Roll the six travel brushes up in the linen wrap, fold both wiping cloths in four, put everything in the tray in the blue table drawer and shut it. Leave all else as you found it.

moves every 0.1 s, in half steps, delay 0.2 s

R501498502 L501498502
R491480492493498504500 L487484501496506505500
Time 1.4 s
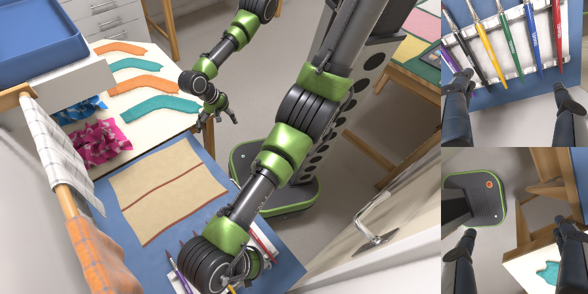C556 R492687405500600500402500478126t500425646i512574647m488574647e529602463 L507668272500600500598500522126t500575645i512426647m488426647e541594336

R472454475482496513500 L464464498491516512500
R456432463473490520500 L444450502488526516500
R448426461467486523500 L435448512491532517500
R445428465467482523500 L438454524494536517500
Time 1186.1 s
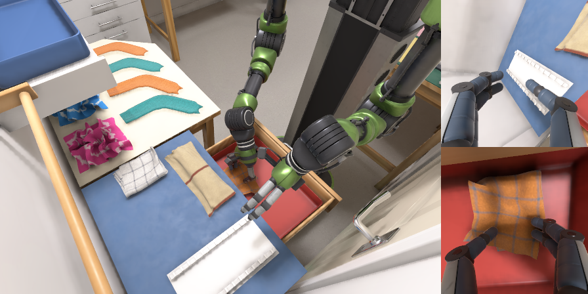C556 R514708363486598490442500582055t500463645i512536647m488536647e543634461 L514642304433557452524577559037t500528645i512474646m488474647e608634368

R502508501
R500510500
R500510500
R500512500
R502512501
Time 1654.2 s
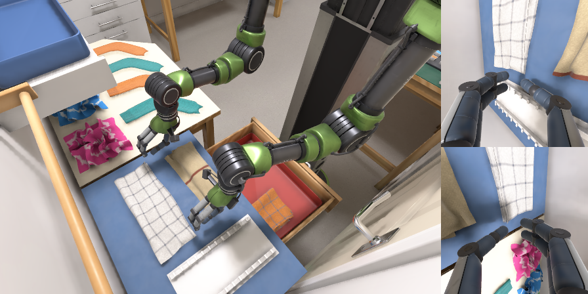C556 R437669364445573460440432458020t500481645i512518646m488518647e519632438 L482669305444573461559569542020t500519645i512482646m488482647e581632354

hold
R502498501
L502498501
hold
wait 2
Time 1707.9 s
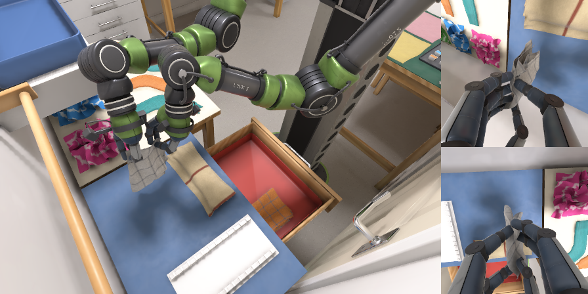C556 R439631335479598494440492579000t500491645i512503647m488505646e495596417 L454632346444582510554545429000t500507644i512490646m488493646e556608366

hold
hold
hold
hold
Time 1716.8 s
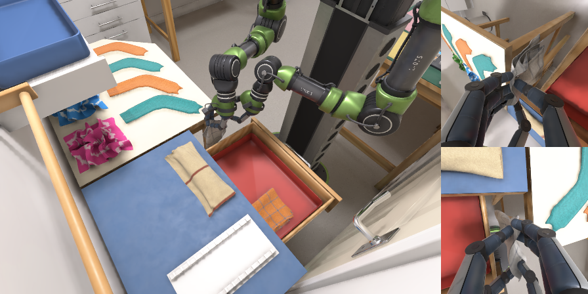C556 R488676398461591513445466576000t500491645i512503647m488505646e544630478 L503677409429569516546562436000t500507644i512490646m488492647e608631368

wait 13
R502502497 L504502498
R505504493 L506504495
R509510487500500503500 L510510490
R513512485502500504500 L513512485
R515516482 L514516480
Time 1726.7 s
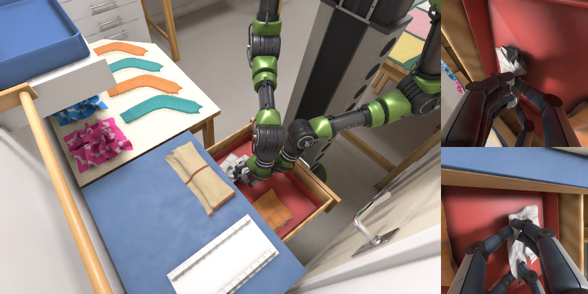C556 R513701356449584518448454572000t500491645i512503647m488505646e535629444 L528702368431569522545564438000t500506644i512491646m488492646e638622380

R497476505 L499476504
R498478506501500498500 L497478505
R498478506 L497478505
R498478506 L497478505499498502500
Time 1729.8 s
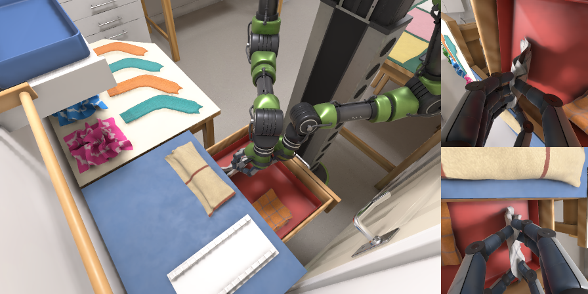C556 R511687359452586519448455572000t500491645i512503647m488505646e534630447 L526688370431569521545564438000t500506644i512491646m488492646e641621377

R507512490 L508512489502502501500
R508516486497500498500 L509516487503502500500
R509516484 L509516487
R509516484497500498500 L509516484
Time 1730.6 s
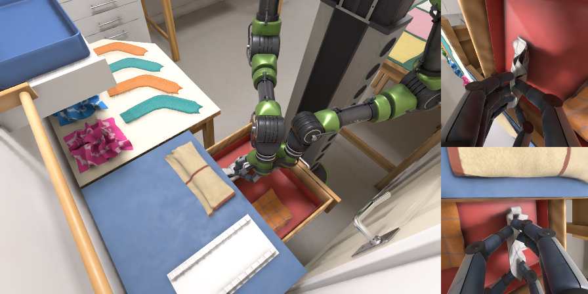C556 R513691354453587517448457573000t500491645i512503647m488505646e534629443 L529692366431569523544565438000t500506644i512491646m488492646e640621383

R508518486 L509518484
R508518486497500498500 L508518486501502498500
R506518485 L506518485504502498500
R506518485497500498500 L506520485504502498500
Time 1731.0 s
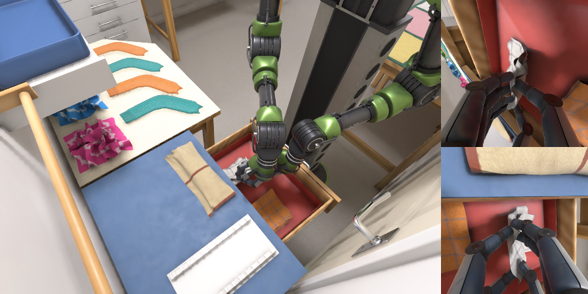C556 R515696351454587516447458574000t500491645i512503647m488505646e534628440 L530696362432569526544566439000t500506644i512491646m488492646e638622388

R505518486 L506520485504502498500
R506520487496500499500 L508520486501504498500
R506520487496500499500 L508520486501504498500
R506520487 L506520487501502498500
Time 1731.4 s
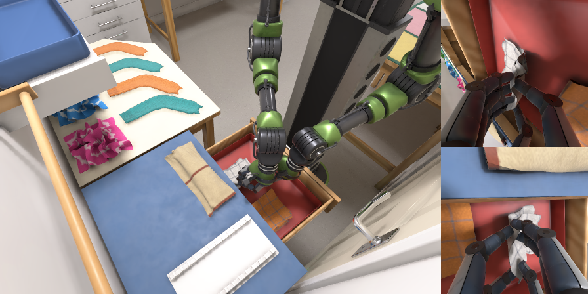C556 R516699348455588515447460575000t500491645i512503647m488505646e534628438 L531699360433569528543567440000t500506644i512491646m488492646e635623391

R506520487496500499500 L506520487503502500500
R507520490 L505518489
R507518490497498500500 L507518490503500500500
R506514492497498500500 L506514492
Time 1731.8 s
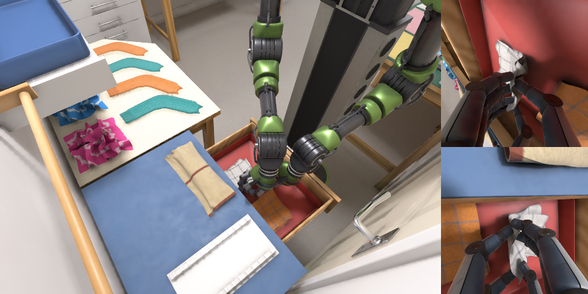C556 R517703345455588513447462575000t500491645i512503647m488505646e535627435 L532703357434569530543567440000t500506644i512491646m488492646e631623392

R503508495 L503510495
R501504498 L501506498500502500500
L502502501
R502500501
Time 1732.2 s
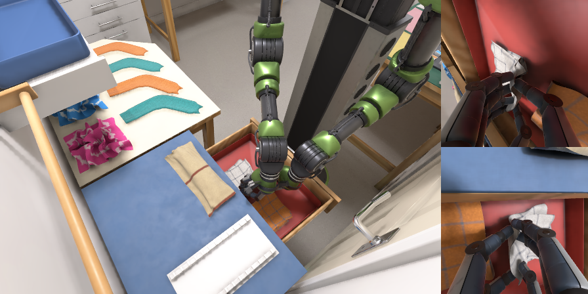C556 R518706344455589512446463575000t500491645i512503647m488505646e535626434 L533706355434569531543568441000t500506644i512491646m488492646e629624393

hold
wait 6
R499500502t500515492i500487493m500491495 L499500502t500497499i500503499m500505498
R499502502t500505497i500498497m500499498 Lt500503500i500498500m500499499
R496504502499500502500t500493499i500512499m500510500 L497504500t500511501i500492500m500491500
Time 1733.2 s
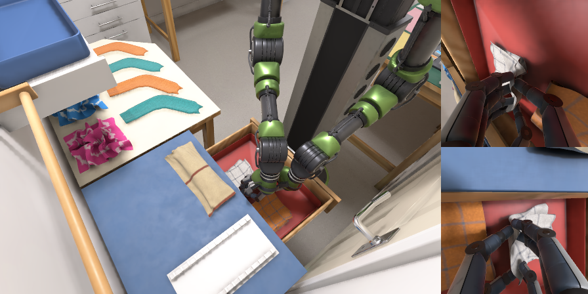C556 R518706343455589512446463575000t500491645i512503647m488505646e535626433 L533707355435569532542568440000t500507644i512490646m488492646e628624393

R494504501t500488501i500517500m500514501 L494504501t500514501i500490500m500488500
R494504501t500487501i500517500m500515501 L494504501i500492501
R497502500499498502500t500492501i500510501m500509501 L496502502t500506501
Rt500498500i500504500m500503500 L499502502
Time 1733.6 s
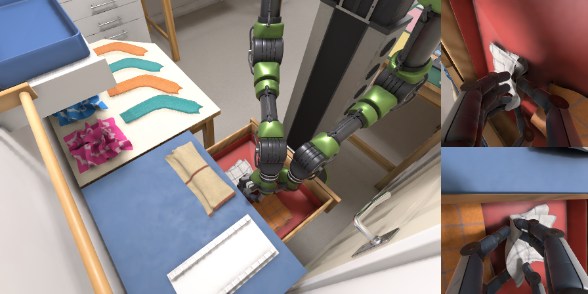C556 R517707343455588511446463576014t500483645i512514646m488514646e535626433 L533707355435569532542568440017t500517645i512483646m488484646e628625393

Li500499500
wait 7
R503498500 L503498500
R504498498 L505498496
R507498493498500499500 L509496491498500499500
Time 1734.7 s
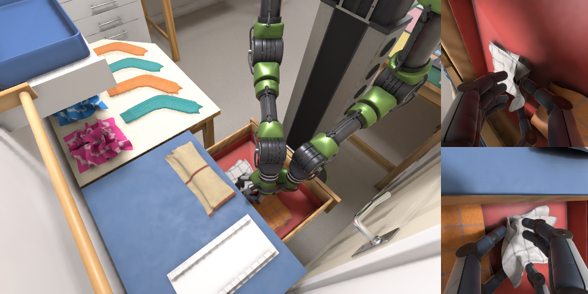C556 R517707343454588511446463575024t500479645i512520646m488520646e535626433 L532708355435569532542568440024t500521646i512480647m488480646e627625392

R509496487 L511496488
R511494484 L512494486497500498500
R514494483498500499500 L511494484497498498500
R513492485 L511492484497500498500
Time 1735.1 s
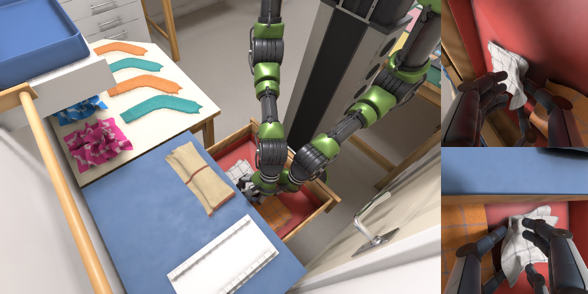C556 R518707342454588510446463575024t500479645i512520646m488520646e535626432 L534707353435569532543568440024t500521646i512480647m488480646e627625394

R512490486497500498500 L513490485497500498500
R511486488 L511486488494500498500
R509482491497500498500 L509482491494498498500
R506478495497500498500 L505478493
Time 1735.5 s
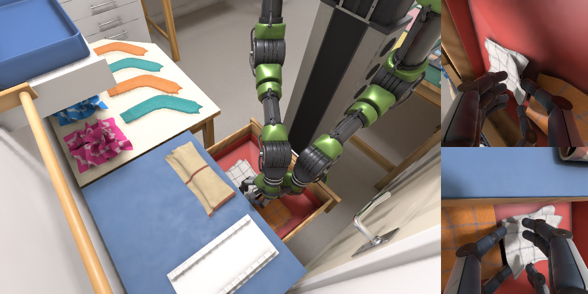C556 R520706339455589509445464576024t500479645i512520646m488520646e535625429 L536706350436570530544566439024t500521646i512480647m488480646e626625395

R505476496495500497500 L505478496497498498500
R502476497 L504476498494500498500
R502476497497500498500 L503476500494500498500
R502476501497502498500 L503476500496498499500
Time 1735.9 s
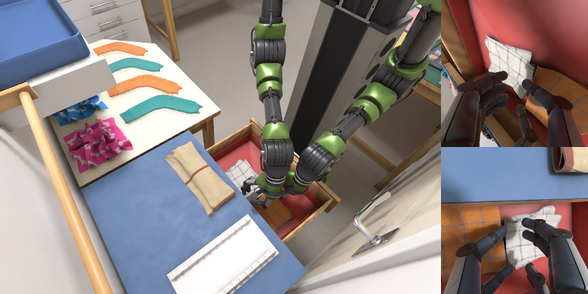C556 R522702337456590508445467576024t500479645i512520646m488520646e536625430 L537703348436572528545564438024t500521646i512480647m488480646e627624397

R503476502497502498500 L502476501
R502476504 L500476503497498500500
R500476503500500497500 L501476506
R500476503500500497500 L501476506496498499500
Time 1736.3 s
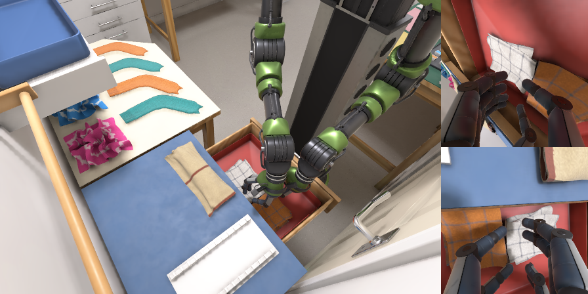C556 R522698336458591506445469578024t500479645i512520646m488520646e535626432 L538699348437573525546562436024t500521646i512480647m488480646e629623398

R499476504 L502476504
R499476504498500499500 L502476504496498502500
R501476506500500497500 L501476506
R501476506 L501476506496498502500
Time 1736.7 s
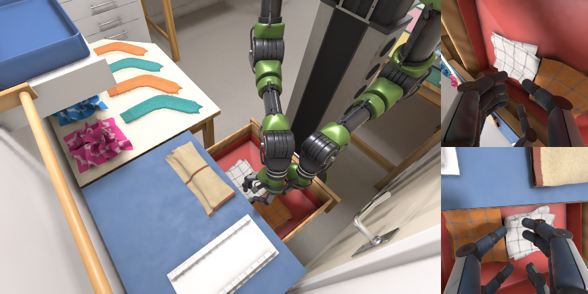C556 R522694337459591506444470578024t500479645i512520646m488520646e535626433 L538695348437574523547560435024t500521646i512480647m488480646e631622398

R501476506500502497500 L499476504
R499478504 L501478506
R499478504500500497500 L499480504497500500500
R499482504 L499482504
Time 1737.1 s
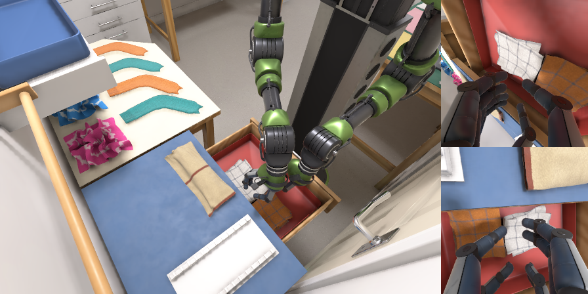C556 R522690337461592505444472578024t500479645i512520646m488520646e535626434 L538690349436574521547559435024t500521646i512480647m488480646e634621398

R500486503 L499488504
L500492503
hold
hold
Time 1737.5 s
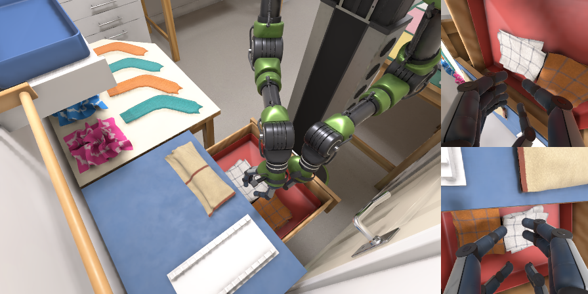C556 R522686338462592505444472578024t500479645i512520646m488520646e535627435 L538687349436574520547559434024t500521646i512480647m488480646e635620398

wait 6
R500498503
R500492503e499494502 L500492503e503492500
R500478503e500480500 L500478503e503480500
R500462503e500464500 L500462503e503464500
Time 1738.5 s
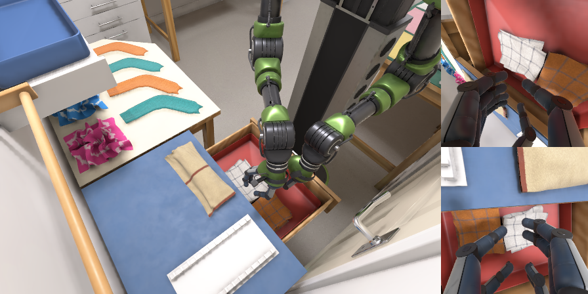C556 R522686338462592505444472578024t500479645i512520646m488520646e535627435 L538687349436574520547559434024t500521646i512480647m488480646e635620398

R500446503e500454500 L500448503e503454500
R500438503e500450500 L500438503e503450500
R500442500e500450500 L502442501e502450501
R502446501e500450500 L502446501e502450501
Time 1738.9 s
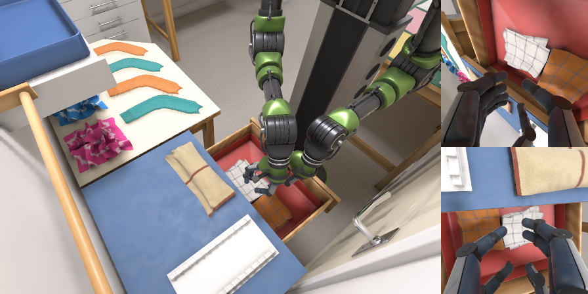C556 R522679338462592505444472578024t500479645i512520646m488520646e535622435 L538680349436574520547559434024t500521646i512480647m488480646e635615398

R500450503e500450500 L502450501500498500500e500450500
R500450503e500450500 L499450502e501450498
R500450503e500450500 L499450502e501450498
R499450502e500450500 L500450503e500450500
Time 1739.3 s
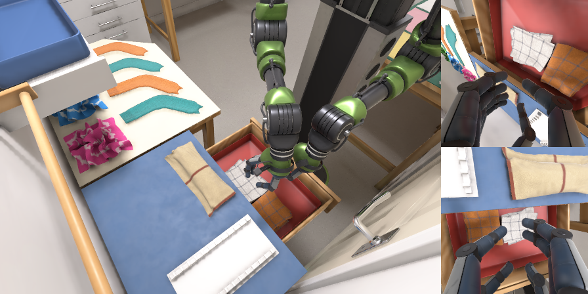C556 R522669338462592505444472578024t500479645i512520646m488520646e535613435 L538670349435574520547559434024t500521646i512480647m488480646e635606399

R499452502e500450500 L500452503e500450500
R500462503e500450500 L500462503e498452499
hold
hold
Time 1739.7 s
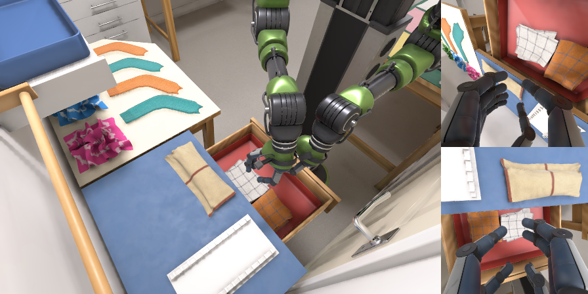C556 R522660338462592505444472578024t500479645i512520646m488520646e535601435 L538660349435574520547559434024t500521646i512480647m488480646e635595398

hold
hold
hold
R491498506498498499500t500496500i500504500m500504500 L500498497497500500500t500503500i500497500m500497500
R482498512500492497500t500492500i500507500m500508500 L499498492496500499500t500508500i500492500m500492500
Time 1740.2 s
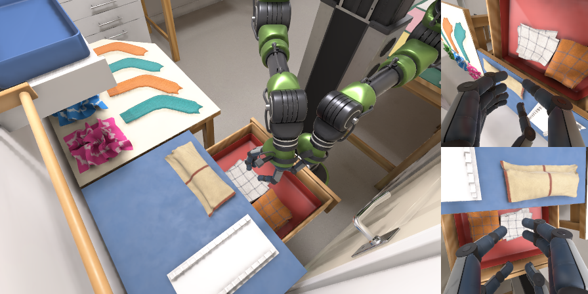C556 R522659338462592505444472578024t500479645i512520646m488520646e535600435 L538660349435574520547559434024t500521646i512480647m488480646e635593398

R465498522500484497500i500507500 L497500480491500499500
R452498530501478496500 L494502474487500498500
R442500537499474494500 L493504468484498499500
R436498538499472494500 L493504465482498497500
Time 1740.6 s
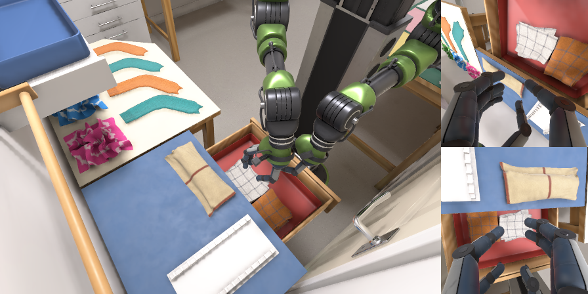C556 R519659339463593503440473575036t500473645i512526646m488526646e534600437 L538660347436574518548557433036t500527646i512475647m488475646e635593398

R437500541499470494500 L492504463482498497500
R436500538501470496500 L492502463482498497500
R436502538502468497500 L491502464484498499500
R439500535502466497500 L491504467484498499500
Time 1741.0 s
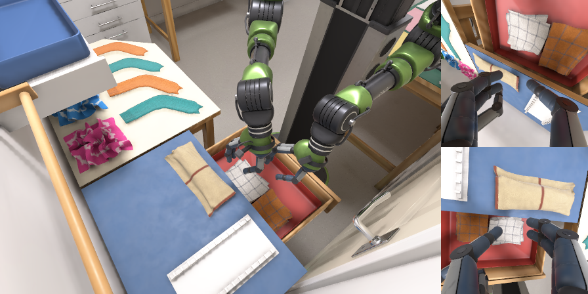C556 R508659345466594497427476564040t500471645i512528646m488528646e531602443 L536661341437577510549549428040t500529646i512472647m488472646e633595397

R443502533505464496500 L491506471487500498500
R447502531507464497500 L491506474487500498500
R449504528507464500500 L490504476488500499500
R452504527507464500500 L491504479488498499500
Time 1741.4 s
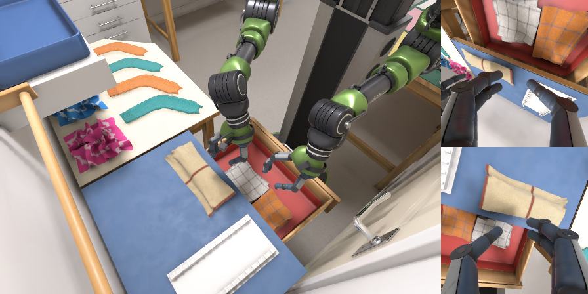C556 R496660352470595491413477544040t500471645i512528646m488528646e528602446 L534662333438578501550541424040t500529646i512472647m488472646e630596394

R453504525507464500500 L491504481490498500500
R456504525509464501500 L490504483490500500500
R457504523508464503500 L488504482490500500500
R458504522508464503500 L489504485490500500500
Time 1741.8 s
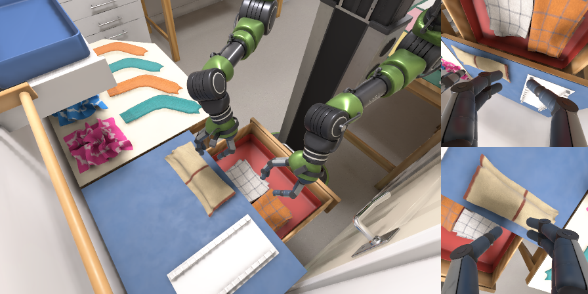C556 R488660356473595488406476525040t500471645i512528646m488528646e526601444 L533663329438578496551536422040t500529646i512472647m488472646e628597393

R458504522509464501500 L490504483492500501500
R459506523509464501500 L490504483492500501500
R458504522509464501500 L490504483492498501500
R459504523509464501500 L489504485491498499500
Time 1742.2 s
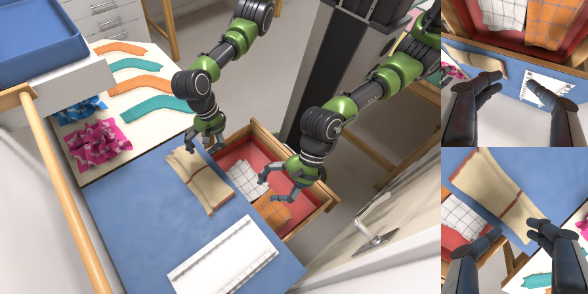C556 R480662360474596487403474501040t500471645i512528646m488528646e522600441 L530664326438578492550532420040t500529646i512472647m488472646e627598392

R459504520509464501500 L489504485491500499500
R458504522508464503500 L490504483491500499500
R458504522508464503500 L490504483492500501500
R459504523508464503500 L490504483492500501500
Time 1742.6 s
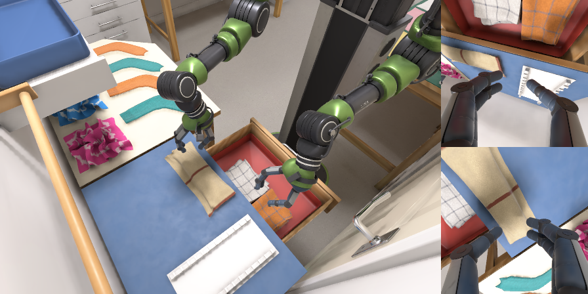C556 R472663363477596486406474478040t500471645i512528646m488528646e518599438 L528665323438578488551527418040t500529646i512472647m488472646e625599390

R461504521509466501500 L492504484492500501500
R465504519509468501500 L490504486493500500500
R470502515506474502500 L494502488493500500500
R479502512503482502500 L496502492
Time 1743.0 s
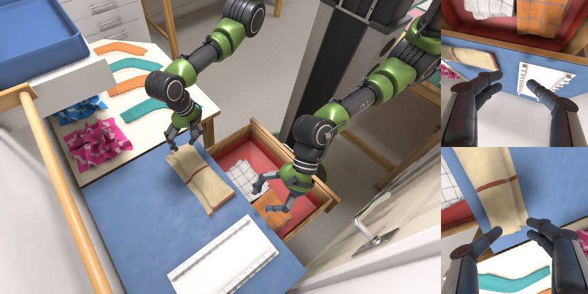C556 R465664367479597485414475456040t500471645i512528646m488528646e514597436 L526666319438577484550523417040t500529646i512472647m488472646e623600389

R490500508502490501500
hold
hold
hold
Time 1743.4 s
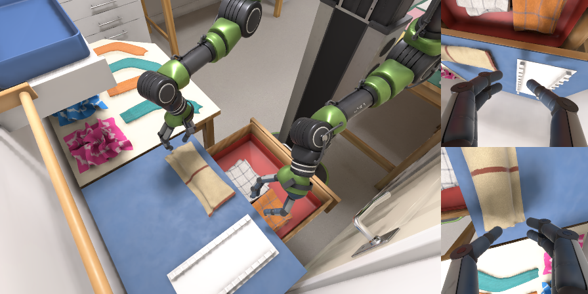C556 R460664369481597485421476444040t500471645i512528646m488528646e511596434 L525667317438576481550521416040t500529646i512472647m488472646e622600388

hold
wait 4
L496498502501496498500
L492496504506490499500
L484494508510482497500
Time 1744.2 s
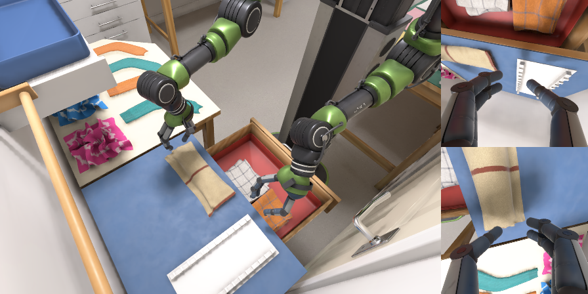C556 R460664369480597485421476444040t500471645i512528646m488528646e511596434 L525666317438576481551521416040t500529646i512472647m488472646e622600388

L479492509514478498500
L473490510518474495500
L472490512519470494500
L471490514521470495500
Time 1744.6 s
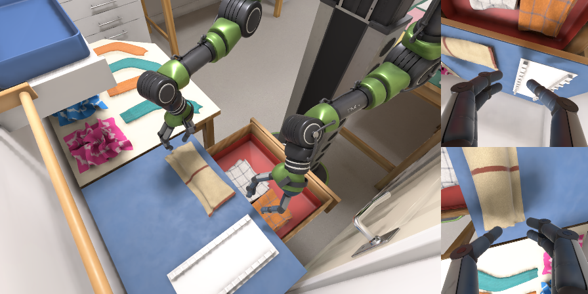C556 R460664369480597485421476444040t500471645i512528646m488528646e511596434 L522666318441578480560525424040t500529646i512472647m488472646e619601385

L471490514521470495500
L471490514521470495500
L471488514519470494500
L471490514521470495500
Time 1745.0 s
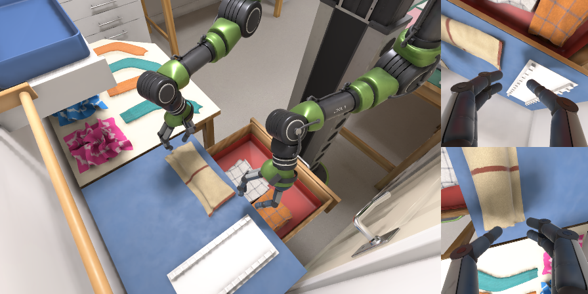C556 R460664369480597485421476444040t500471645i512528646m488528646e511596434 L516664320448583479575532443040t500529646i512472647m488472646e610603378

L472490512521468495500
L474492513520468497500
L475494514518468495500
L477496516517468497500
